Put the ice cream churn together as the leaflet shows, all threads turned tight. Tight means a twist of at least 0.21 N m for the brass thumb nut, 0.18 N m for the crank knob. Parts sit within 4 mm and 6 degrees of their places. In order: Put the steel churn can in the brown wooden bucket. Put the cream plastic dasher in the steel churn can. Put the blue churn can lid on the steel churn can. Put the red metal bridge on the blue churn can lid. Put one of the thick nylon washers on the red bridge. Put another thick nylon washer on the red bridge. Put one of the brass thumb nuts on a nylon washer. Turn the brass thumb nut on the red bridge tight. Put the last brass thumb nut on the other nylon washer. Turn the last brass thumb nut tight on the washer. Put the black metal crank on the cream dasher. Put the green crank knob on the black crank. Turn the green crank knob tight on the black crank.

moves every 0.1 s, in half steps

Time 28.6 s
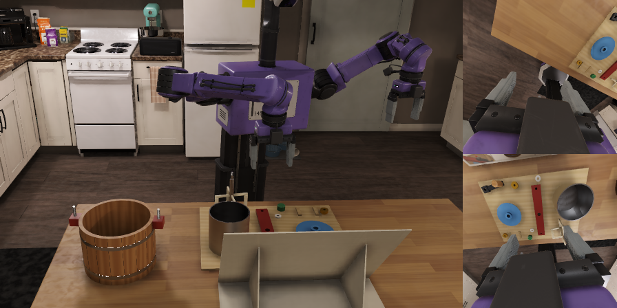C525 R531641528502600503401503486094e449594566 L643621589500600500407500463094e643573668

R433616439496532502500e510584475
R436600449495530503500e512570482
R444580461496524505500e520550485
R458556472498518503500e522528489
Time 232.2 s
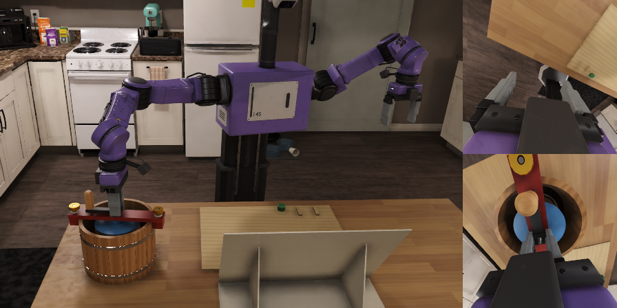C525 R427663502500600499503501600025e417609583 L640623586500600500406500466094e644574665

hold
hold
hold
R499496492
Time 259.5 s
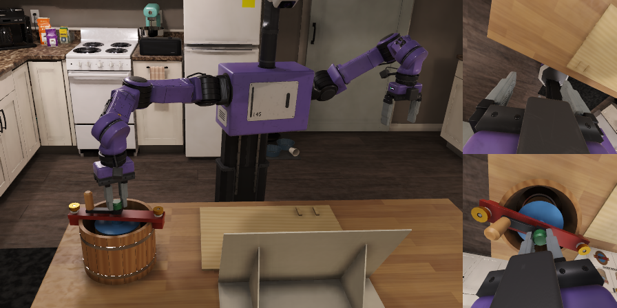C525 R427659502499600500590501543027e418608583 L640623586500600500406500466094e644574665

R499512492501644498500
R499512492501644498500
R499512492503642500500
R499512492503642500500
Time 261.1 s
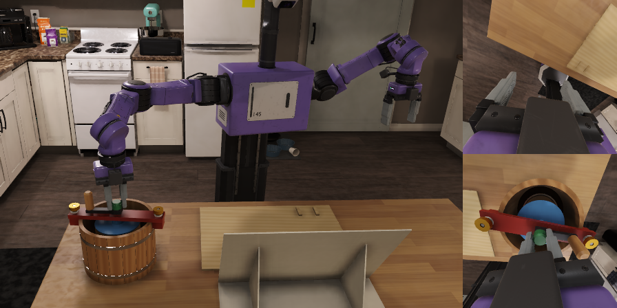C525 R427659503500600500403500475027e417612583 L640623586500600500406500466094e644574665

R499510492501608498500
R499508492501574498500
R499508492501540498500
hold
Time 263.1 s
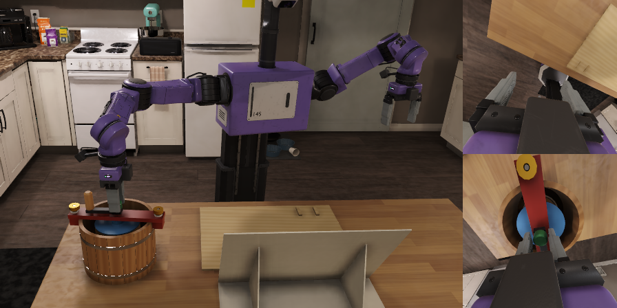C525 R427659503500600501509501400035e418610583 L640623586500600500406500466094e644574665

R499504492501352498500
R499506492501352498500
R499506492501352498500e491492511
R497506490501354498500
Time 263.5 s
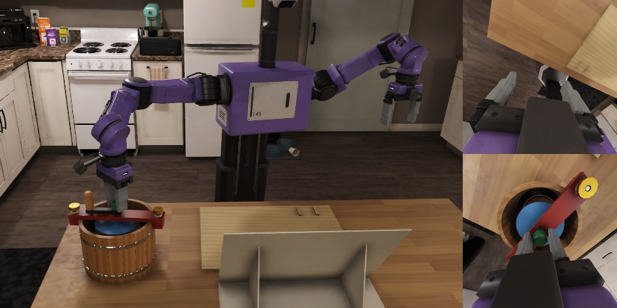C525 R427659503499600501582501442035e418609583 L640623586500600500406500466094e644574665

R497506490502354497500
R499504489502354497500
R500506490502352497500
R499506492500352497500
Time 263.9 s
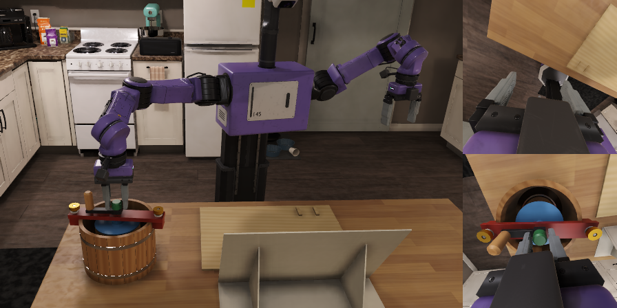C525 R427659502499600501597501524035e418609583 L640623586500600500406500466094e644574665

R499506492500352497500
R499504492500354497500
R499506492501354498500
R499506492501354498500
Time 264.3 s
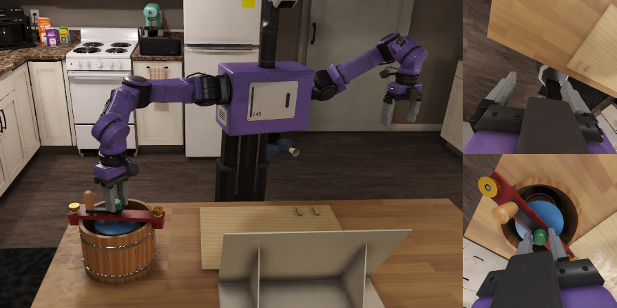C525 R427659502499600499545501589035e417608583 L640623586500600500406500466094e644574665

R499506492503352500500
R499506492501352498500
R499506492501358498500
R499506492502380497500
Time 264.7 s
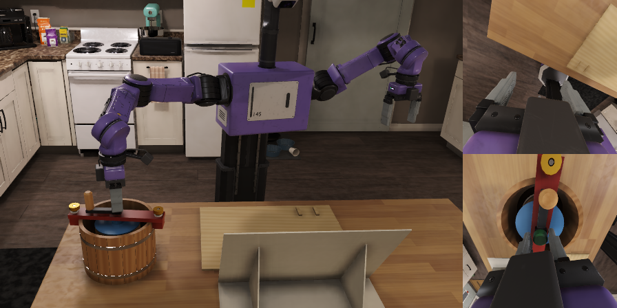C525 R427659503500600499462501592035e417607584 L640623586500600500406500466094e644574665

R500504490501408498489
R497506490503444500500
hold
R499506492503492500494
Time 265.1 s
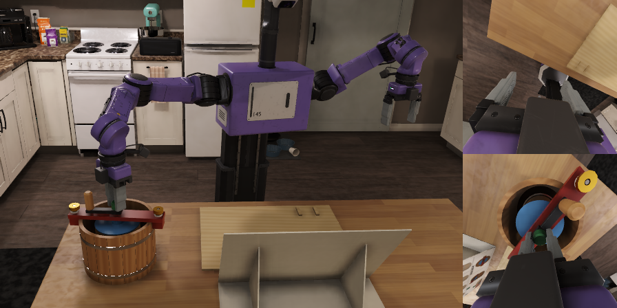C525 R427659502500600499428500569027e418606583 L640623586500600500406500466094e644574665

R499506492501502498500
R499508492501522498500
R499510492501546498500
R500512490503584500500e495496506
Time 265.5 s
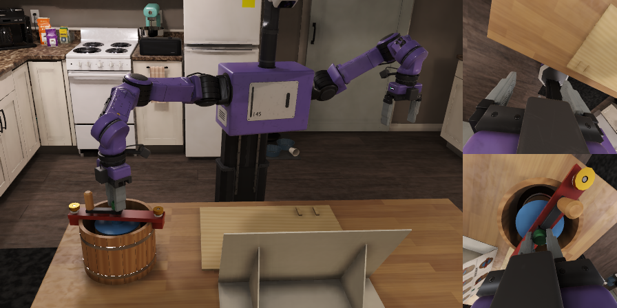C525 R427659502500600499435501576027e418606583 L640623586500600500406500466094e644574665

R500512490503614500500e494500508
R499512492503632500500
R499512492501640498500
R499512492501642498500
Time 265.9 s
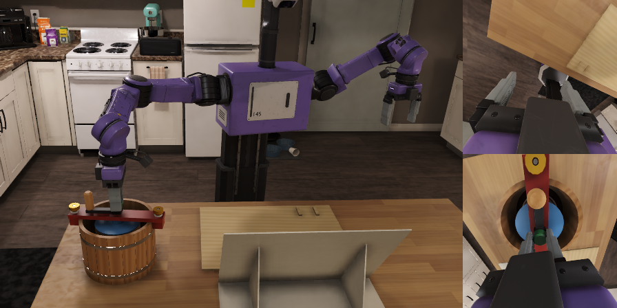C525 R427659503499600500499500600027e418608583 L640623586500600500406500466094e644574665

R499512492501642498500
R499512492501642498500
R499512492501642498500
R499512492503644500500
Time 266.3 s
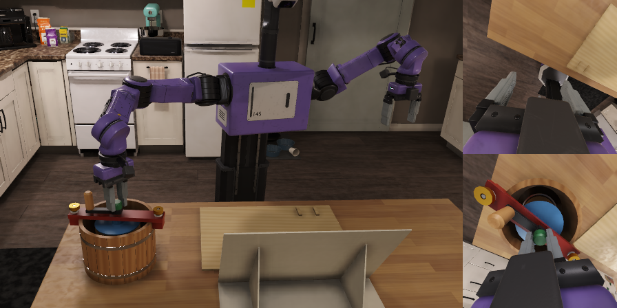C525 R427659502499600500573501568027e418608583 L640623586500600500406500466094e644574665

R499512492503644500500
R499512492503642500500
R499512492503642500500
R499512492503642500500
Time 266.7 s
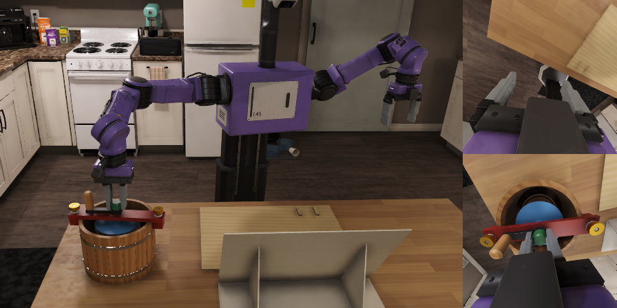C525 R427659502499600500600501492027e418609583 L640623586500600500406500466094e644574665

R499512492503644500500
R501512493503642500500
R501512493503642500500
R501512493503642500500
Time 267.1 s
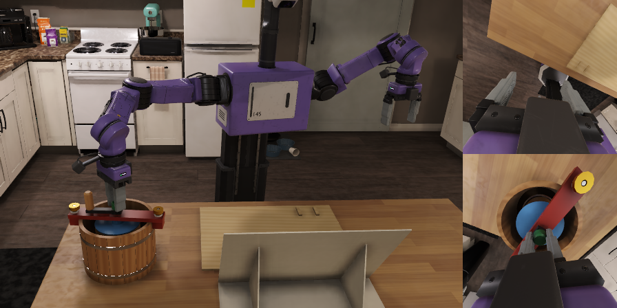C525 R427659502500600501561501421027e418609583 L640623586500600500406500466094e644574665

R501512493503644500500
R501512493503644500500
R501512493503642500500e490502513
R501512493503642500500e489504514
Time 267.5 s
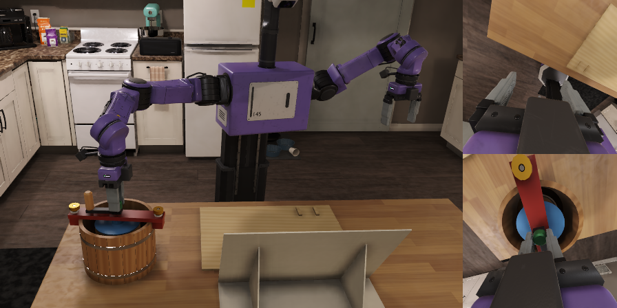C525 R427659503500600500482501402027e418610583 L640623586500600500406500466094e644574665

R501512493503642500500
R501512493503642500500
R501512493503642500500
R501512493501642498500
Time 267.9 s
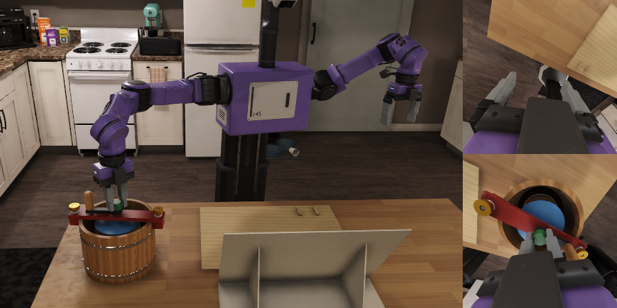C525 R427659503500600500416500446027e417611583 L640623586500600500406500466094e644574665

R499512492501640498500
R499510492501620498500
R499508492503592500500
R499508492503556500500
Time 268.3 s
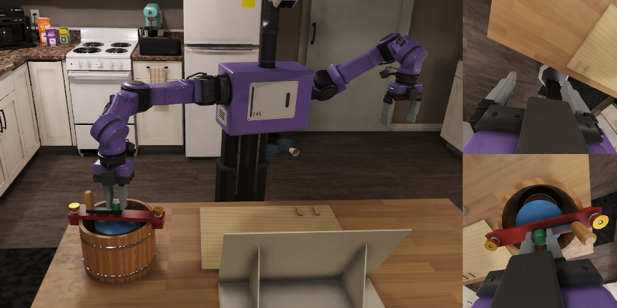C525 R427659503500600500401500515027e417612583 L640623586500600500406500466094e644574665

hold
hold
hold
hold
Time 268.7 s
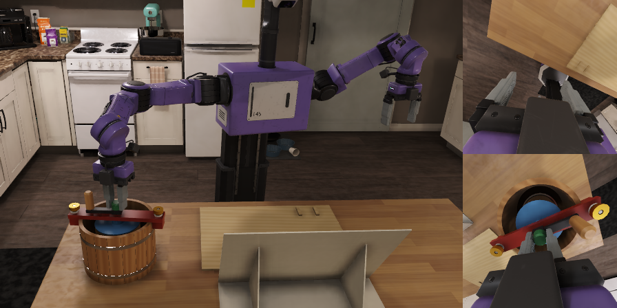C525 R427659503500600500404500527027e417612583 L640623586500600500406500466094e644574665

R499508492501500498510
R499508492501500498508
hold
hold
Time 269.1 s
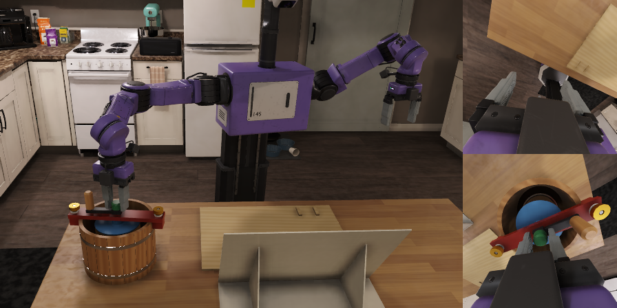C525 R427659502500600500404501527035e417612583 L640623586500600500406500466094e644574665

R501506493501474498500
R501504493501430498500
R499504492501388498500
R499504492501366498500
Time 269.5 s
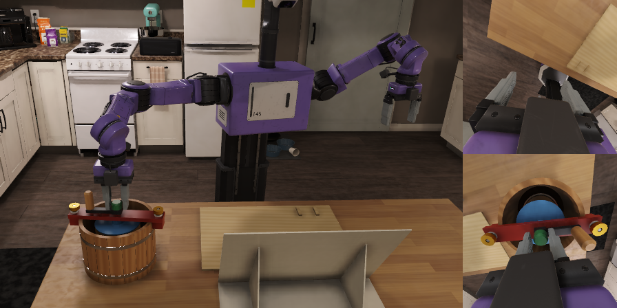C525 R427659503501600500401501486035e417612583 L640623586500600500406500466094e644574665

R499504492501360498500
R499504492501358498500
R499502492501356498500
R497504490501356498500
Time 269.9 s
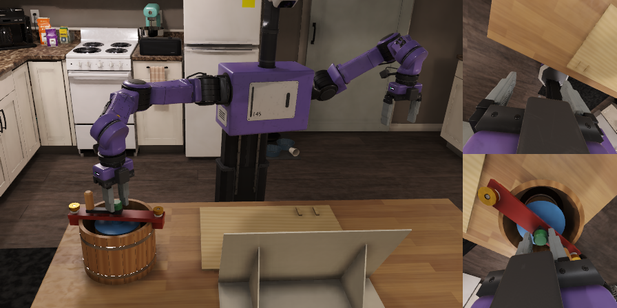C525 R427659503501600501444501417035e417611583 L640623586500600500406500466094e644574665

R499504492501356498500
R499504492501358498500
R499504492500356500500
R497502490501356498500e494490511
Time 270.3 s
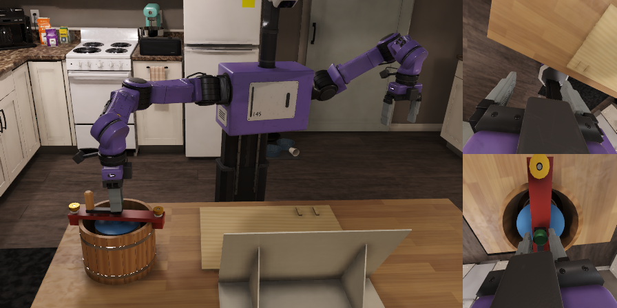C525 R427659503500600501524501403035e418609583 L640623586500600500406500466094e644574665

R499504492501356498500
R497504490501358498500
R499504492501358498500
R499504492501358498500
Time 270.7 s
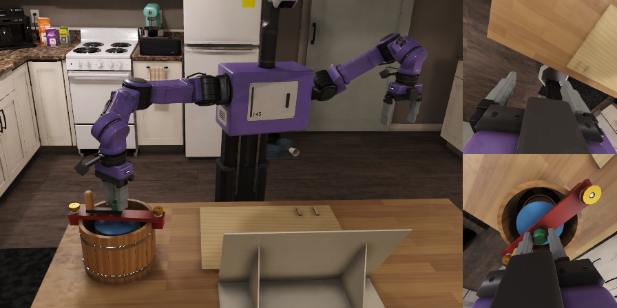C525 R427658503499600501588501453035e418609583 L640623586500600500406500466094e644574665

R499504492501370498500
R499504492501394498500
R499504492501426498487
R499506492501460498500
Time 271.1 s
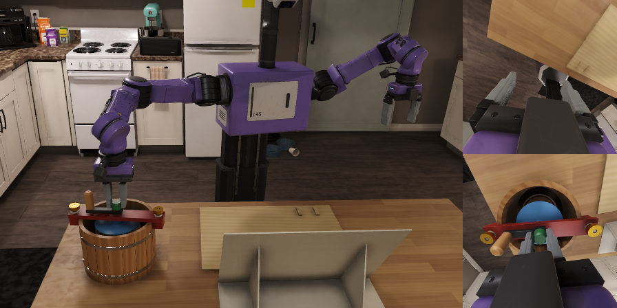C525 R427658503499600500599501510027e418608583 L640623586500600500406500466094e644574665

hold
R499506492
R499508492501512498493
R499510492501534498504
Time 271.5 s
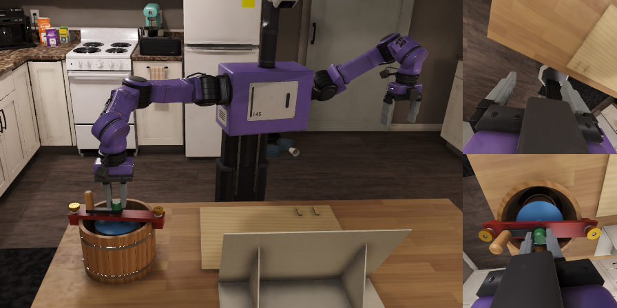C525 R427658503499600500599501511027e418608583 L640623586500600500406500466094e644574665

R499512492501564498500
R499512492501596498500
R499514492501620498500
R499514492501632498500
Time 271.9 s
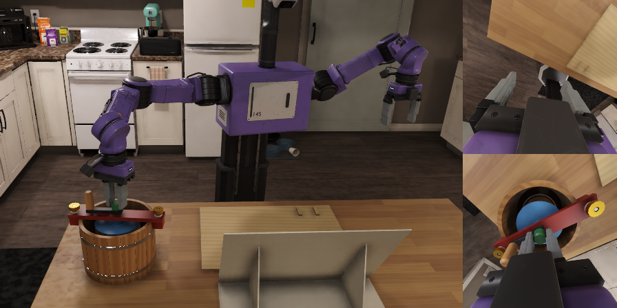C525 R427658503499600500590501457027e418609583 L640623586500600500406500466094e644574665

R499514492503636500500
R499514492504636498500
R499514492502636497500
R499516492501636498500
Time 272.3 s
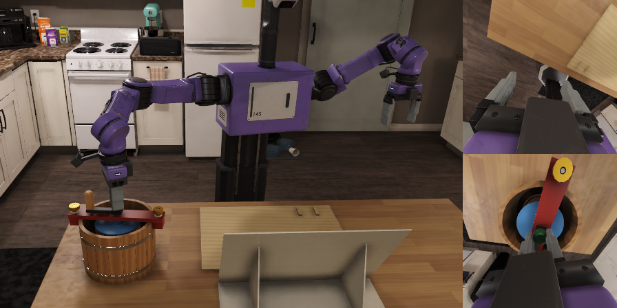C525 R427658503500600500533500406027e418609583 L640623586500600500406500466094e644574665

R499516492501636498500
R499516492503636500500
R499520492504630498500
R499526492504618498500
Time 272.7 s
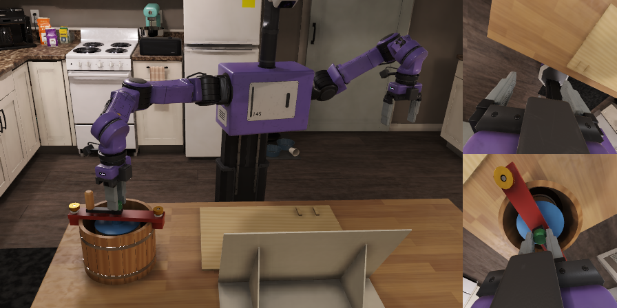C525 R427658502500600500458500409027e418610583 L640623587500600500406500466094e644574665

R499528492502602497500e490504510
R499528492504586498500e490506513
R498526493504576498500
R498526493504570498500
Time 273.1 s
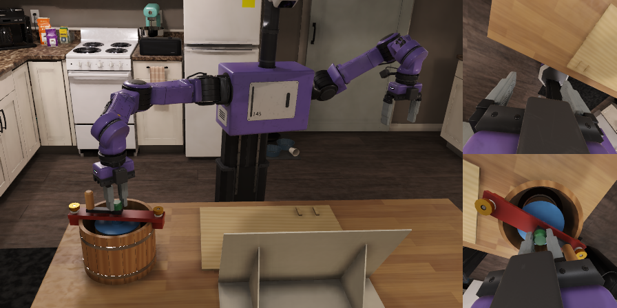C525 R427659502500600499420500440027e417611583 L640623587500600499406500466094e644574665

R499524494504570498500
R499524494504570498500
R499522494504570498500
R499520494504570498500
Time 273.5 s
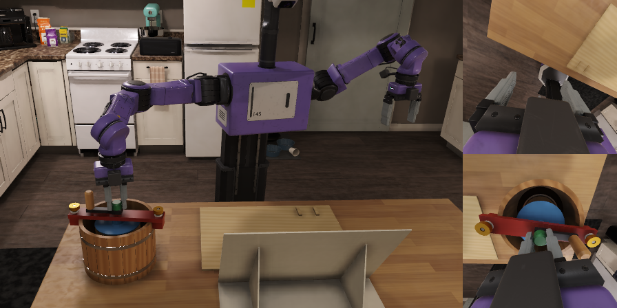C525 R427659502500600500403500475028e417612583 L640623586500600500406500466094e644574665

R499518494501570498500
R501518493501570498500
R501516493502562497500
R501516493504552498500
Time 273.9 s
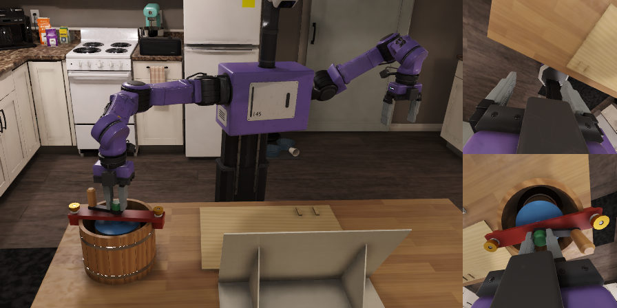C525 R427660502500600499401500513027e417612583 L640623587500600500406500466094e644574665

R501516493504536498500
hold
R501516493502510497500
hold
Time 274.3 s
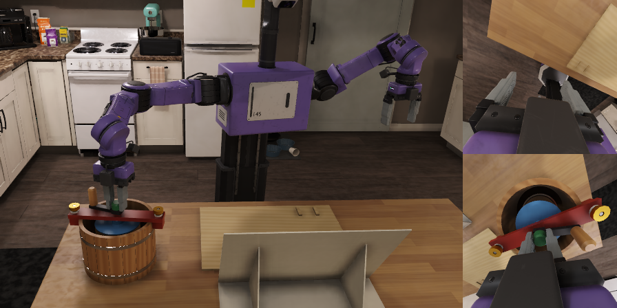C525 R427660502500600499403500525027e417612583 L640623587500600500406500466094e644574665

hold
hold
R501510493
R501504493
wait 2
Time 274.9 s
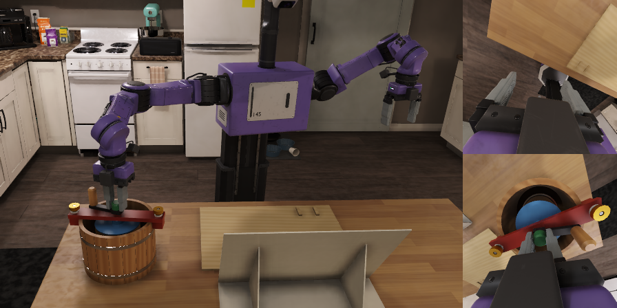C525 R427660502500600500403500525027e417612583 L639623586500600500406500466094e644574665

hold
hold
hold
R501504493501500498510
R501504493501500498508
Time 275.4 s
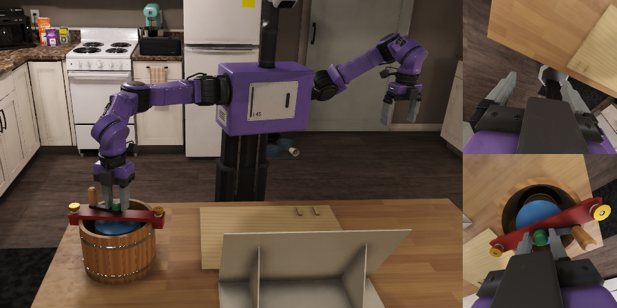C525 R427659503500600500403500526036e417612583 L640623586500600500406500466094e644574665

hold
hold
R497504490501476498500
R497502490501434498500
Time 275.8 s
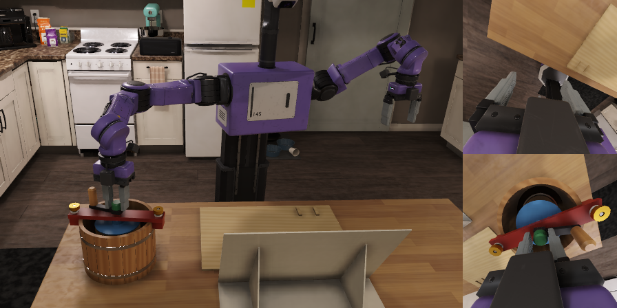C525 R427659502500600499402500520035e417612583 L640623586500600500406500466094e644574665

R499500492501394498500
R499500492501372498500
R499502492501376498500
R499502492501396498500
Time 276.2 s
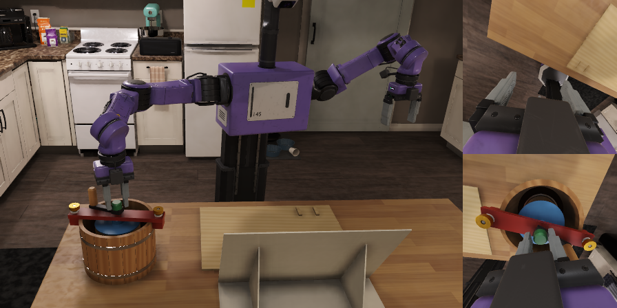C525 R427658502501600500412501452035e417611583 L640623586500600500406500466094e644574665

R498504493503428500488
R498504493503462500500
hold
hold
